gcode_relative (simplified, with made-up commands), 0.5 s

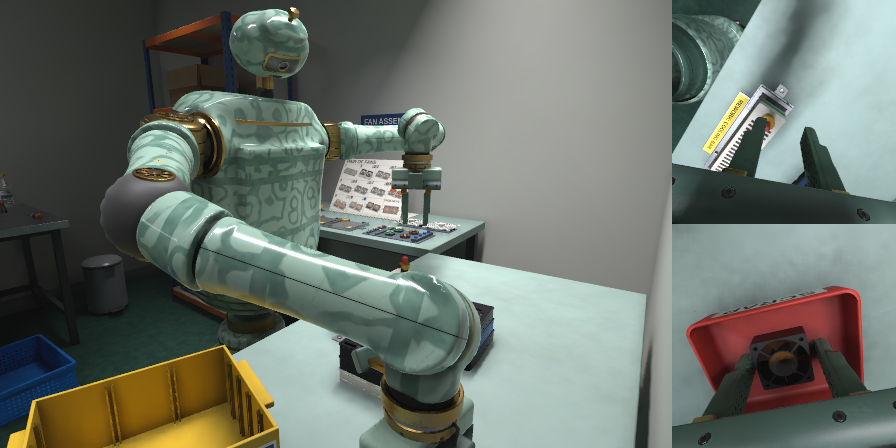R 584 -396 820, 0 1 -100, 28 96 1, 62. L 376 180 986, 1 -1 -100, 97 26 1, 36. Base. Camera 671 -682 1179, -50 84 -22, 86 51 -1

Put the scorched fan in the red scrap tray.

T1 G91 G1 X0.6 Y-0.8 Z46.3
